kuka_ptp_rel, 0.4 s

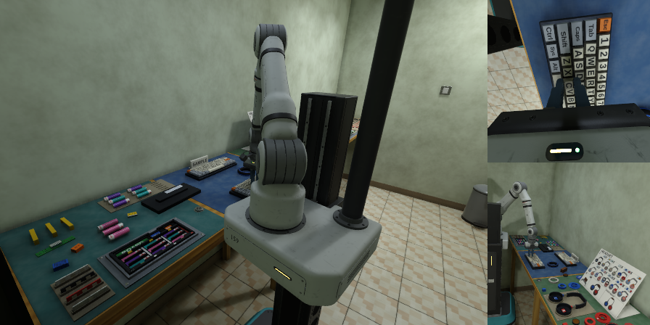R joints 130 37 124 1 18 -138, -214 -325 44, 0 0 -100, 13 -99 0, 17. Torso joints 592. Base. Camera 529 336 523, -66 -66 -36, -71 70 3

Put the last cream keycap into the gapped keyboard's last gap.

PTP_REL {A1 0.00, A2 -0.20, A3 -0.02, A4 -0.03, A5 0.23, A6 0.03}
GRIP(31.9)
